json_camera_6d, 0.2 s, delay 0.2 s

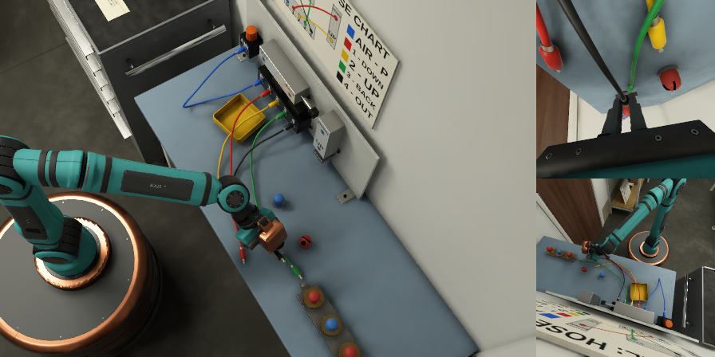R 23 205 1584, 53 74 42, 69 -66 29, 13. Camera 1600, 2 -39 -92
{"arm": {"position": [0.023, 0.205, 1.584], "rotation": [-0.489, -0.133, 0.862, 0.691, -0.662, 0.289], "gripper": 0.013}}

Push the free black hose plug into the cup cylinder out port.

{"arm": {"position": [0.072, 0.110, 1.552], "rotation": [-0.534, -0.076, 0.842, 0.608, -0.727, 0.320], "gripper": 0.000}}
